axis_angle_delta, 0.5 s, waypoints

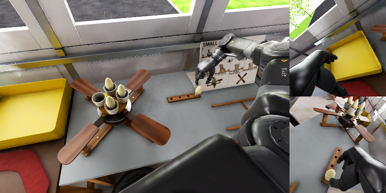R 349 -559 121, -23 7 -97, 27 96 0, 29, tips 15 16 124, 15 78 125, 6 43 74, -10 41 66, -21 39 59. L 446 350 325, 0 0 -100, -100 0 0, 96, tips 15 12 123, 21 -106 124, 4 -106 125, -13 -107 122, -28 -104 102. Base. Head -28 52. Camera 60 -36 641, 54 -29 -79, -47 -88 0

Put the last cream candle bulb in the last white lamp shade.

right position: 0.0 0.3 -4.8; rotation: 0.07 0.03 -1.00 0.5; gripper: 2.9; thumb: 0.0 0.0 0.0; index: 0.0 0.0 0.0; middle: 0.0 0.1 0.0; ring: 0.0 0.0 0.0; little: 0.0 0.0 0.0
left position: 0.0 0.0 0.0
base: 0.0 0.0 0.0
head: 0.1 -0.1
